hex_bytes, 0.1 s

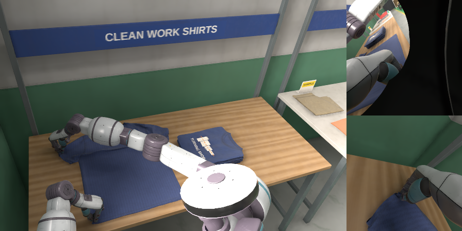R -556 1240 1179, -2 100 1, -97 -3 25, 0, tips 21 50 154, 28 67 156, 6 62 156. L -275 1241 762, -1 100 0, -91 -1 -41, 0, tips 21 -48 155, 32 -62 155, 5 -62 155. Base. Camera 1262, 5 62 78, 100 -8 0

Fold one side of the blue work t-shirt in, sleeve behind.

800800800800800800FFF800800800800800800800800800800800800800800800FFF800800800800800800800800800800800800
